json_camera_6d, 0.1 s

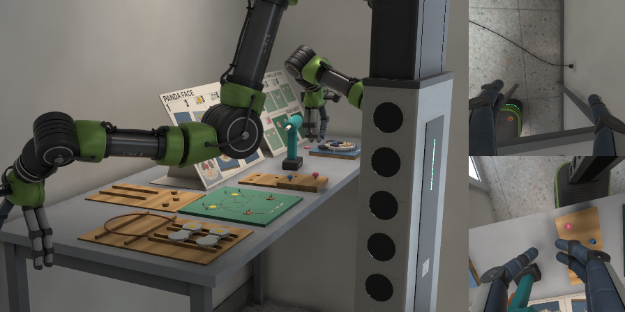R 250 -61 1865, 9 98 20, -57 22 -80, 26, tips 0 -22 145, 12 21 147, -12 21 147. L -405 170 1170, -16 97 19, -82 -24 53, 126, tips 0 75 145, 12 -74 147, -12 -74 147. Base. Camera 495, 0 -97 -23
{"right": {"position": [0.250, -0.061, 1.865], "rotation": [0.820, 0.036, -0.572, -0.565, 0.215, -0.797], "gripper": 0.026, "thumb": [0.000, -0.022, 0.145], "index": [0.012, 0.021, 0.147], "middle": [-0.012, 0.021, 0.147]}, "left": {"position": [-0.405, 0.170, 1.170], "rotation": [-0.556, 0.068, -0.829, -0.815, -0.241, 0.527], "gripper": 0.126, "thumb": [0.000, 0.075, 0.145], "index": [0.012, -0.074, 0.147], "middle": [-0.012, -0.074, 0.147]}, "base": [0.000, 0.000, 0.000]}

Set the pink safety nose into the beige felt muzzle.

{"right": {"position": [0.242, -0.017, 1.830], "rotation": [0.819, 0.095, -0.567, -0.573, 0.195, -0.796], "gripper": 0.027, "thumb": [0.000, -0.022, 0.145], "index": [0.012, 0.021, 0.147], "middle": [-0.012, 0.022, 0.147]}, "left": {"position": [-0.404, 0.170, 1.170], "rotation": [-0.555, 0.067, -0.829, -0.815, -0.243, 0.526], "gripper": 0.126, "thumb": [0.000, 0.075, 0.145], "index": [0.012, -0.074, 0.147], "middle": [-0.012, -0.074, 0.147]}, "base": [0.000, 0.000, 0.000]}
